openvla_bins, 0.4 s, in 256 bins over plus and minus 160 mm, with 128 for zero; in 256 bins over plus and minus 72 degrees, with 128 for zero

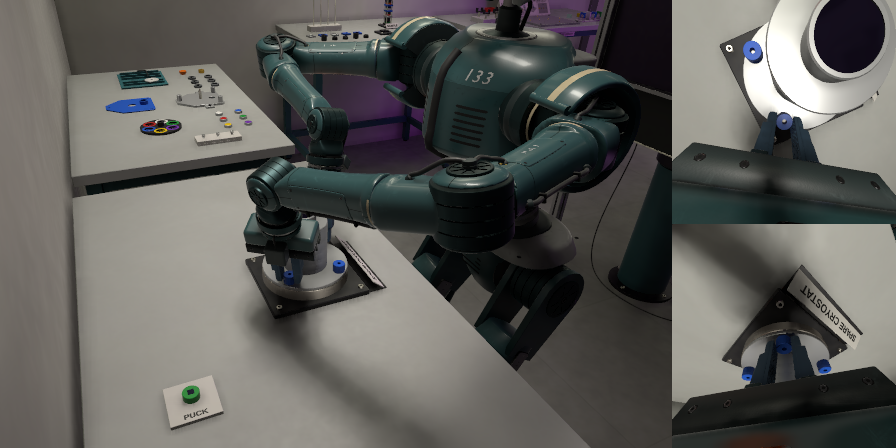R -32 20 1015, -8 97 24, 98 13 -17, 21. L -80 85 903, 4 68 73, 98 12 -17, 21. Base. Camera 593, 2 -86 -51

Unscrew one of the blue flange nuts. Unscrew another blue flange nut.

126 128 128 130 74 96 34 130 128 128 129 74 95 34 128 128 128
